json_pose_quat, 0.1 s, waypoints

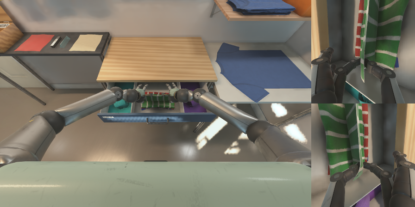R 636 -105 755, 58 21 -79, 80 1 60, 0, tips 0 -8 142, 23 78 145, 0 4 143, -23 87 141. L 635 87 750, 58 -21 -79, -81 0 -59, 0, tips 0 7 142, 23 -77 145, 0 -5 145, -23 -78 145. Base. Head 0 57. Camera 125 0 1450, 54 0 -84, 0 -100 0
{"right": {"position": [0.636, -0.105, 0.755], "rotation": [0.152, 0.642, 0.693, 0.289], "gripper": 0.000, "thumb": [0.000, -0.008, 0.142], "index": [0.023, 0.078, 0.145], "middle": [0.000, 0.004, 0.143], "ring": [-0.023, 0.087, 0.141]}, "left": {"position": [0.635, 0.087, 0.750], "rotation": [0.147, -0.646, 0.692, -0.288], "gripper": 0.000, "thumb": [0.000, 0.007, 0.142], "index": [0.023, -0.077, 0.145], "middle": [0.000, -0.005, 0.145], "ring": [-0.023, -0.078, 0.145]}, "base": [0.000, 0.000, 0.000], "head": [0.001, 1.002]}

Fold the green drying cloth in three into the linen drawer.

{"right": {"position": [0.628, -0.105, 0.749], "rotation": [0.132, 0.650, 0.697, 0.270], "thumb": [0.000, 0.015, 0.128], "middle": [0.000, -0.029, 0.119], "ring": [-0.023, 0.089, 0.141]}, "left": {"position": [0.629, 0.087, 0.744], "rotation": [0.129, -0.653, 0.695, -0.271], "thumb": [0.000, -0.017, 0.127], "middle": [0.000, 0.031, 0.117]}, "head": [0.001, 1.000]}
